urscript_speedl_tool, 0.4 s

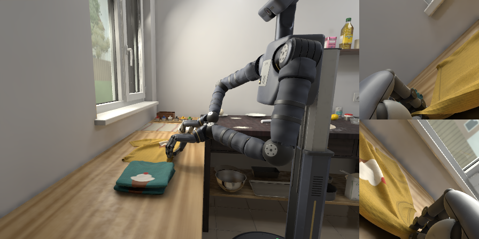R 21 319 1238, -41 87 27, -88 -45 11, 0, tips 15 40 125, 21 53 126, 2 48 126, -13 47 122, -28 49 109. L -44 314 876, -52 83 -18, 85 53 -1, 0, tips 15 -38 124, 21 -50 126, 5 -49 126, -13 -47 122, -28 -49 109. Base. Camera 1206, 0 17 99, 100 0 0

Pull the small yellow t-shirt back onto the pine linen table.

speedl(in_tool([0.003, -0.038, 0.012, -0.01, 0.01, 0.01]), a=5) # right
rq_move(255) # right
set_thumb([0.000, 0.000, 0.000]) # right
set_index([0.000, 0.000, 0.000]) # right
set_middle([0.000, 0.000, 0.000]) # right
set_ring([0.000, 0.000, 0.000]) # right
set_little([0.000, 0.000, 0.000]) # right
speedl(in_tool([-0.001, 0.036, 0.010, -0.02, 0.01, 0.02]), a=5) # left
rq_move(255) # left
set_thumb([0.000, 0.000, 0.000]) # left
set_index([0.000, 0.000, 0.000]) # left
set_middle([0.000, 0.000, 0.000]) # left
set_ring([0.000, 0.000, 0.000]) # left
set_little([0.000, 0.000, 0.000]) # left
set_base([0.000, 0.000, 0.000])
